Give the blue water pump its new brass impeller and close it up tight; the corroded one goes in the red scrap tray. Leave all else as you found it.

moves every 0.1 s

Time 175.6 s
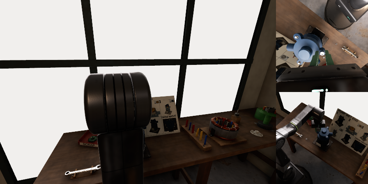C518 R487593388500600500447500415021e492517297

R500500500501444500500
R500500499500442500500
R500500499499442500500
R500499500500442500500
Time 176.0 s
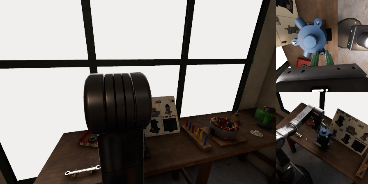C518 R487593388500600500530500405021e492517297

R500499500500442500500
R500500499500442500500
R500500499500442500500
R501500500500442500500
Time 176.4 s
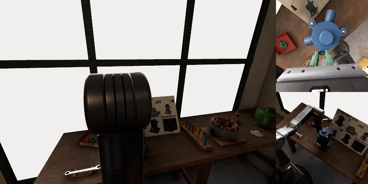C518 R487593388500600500592500462021e492517297

R501499500500442500500
R500500499500442500500
R500500499500442500500
R500500500500442500500
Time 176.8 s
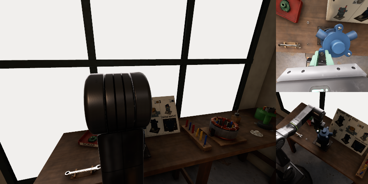C518 R487593388500600500589500546021e492517297

R500499500500442500500
R500499499501441500500
R500499499501441500500
R500500499500442499500
